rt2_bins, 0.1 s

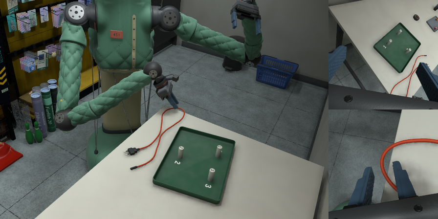R 508 229 26, 17 57 -81, 96 -29 0, 30. L 529 503 419, 80 -14 -58, 1 -97 25, 110. Camera 1735 -109 850, -81 19 -56, 18 98 7

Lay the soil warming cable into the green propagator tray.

0 127 128 126 128 128 128 184 128 128 128 128 128 128 0
